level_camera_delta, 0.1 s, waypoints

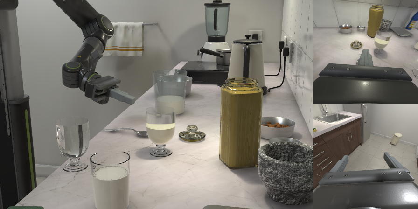R -1022 183 951, 25 38 -89, -94 -11 -31, 110. L -79 274 1121, 85 28 -44, -46 0 -89, 0. Camera 382, 0 25 97, 100 1 0

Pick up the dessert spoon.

R501500499500500500500 L488541517515498530530
